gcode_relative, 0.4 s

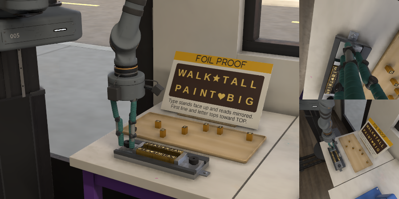R 338 208 41, 1 1 -100, -100 9 0, 24. Camera 1333 -431 587, -77 55 -34, 58 81 -1

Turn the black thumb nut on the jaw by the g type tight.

G91 G1 X0.0 Y-0.1 Z0.0 A0.0 B0.0 C-0.2 S39.5
